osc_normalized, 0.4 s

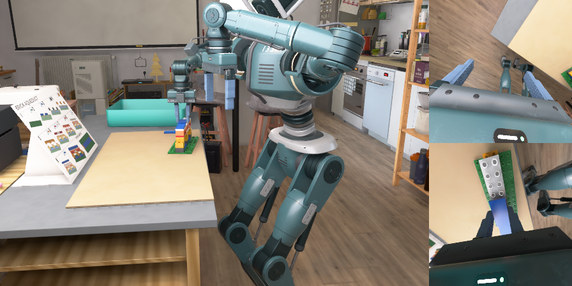R 297 -302 120, 1 1 -100, -87 49 0, 31. L 402 272 302, 1 -1 -100, 0 -100 1, 110. Base. Camera 826 1175 487, -40 -87 -29, -91 42 -2

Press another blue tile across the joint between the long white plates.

[-0.009, 0.013, -0.013, 0.000, 0.000, 0.000, 0.99, 0.000, 0.000, 0.000, 0.000, 0.000, 0.000, -1.00, 0.000, 0.000, 0.000]
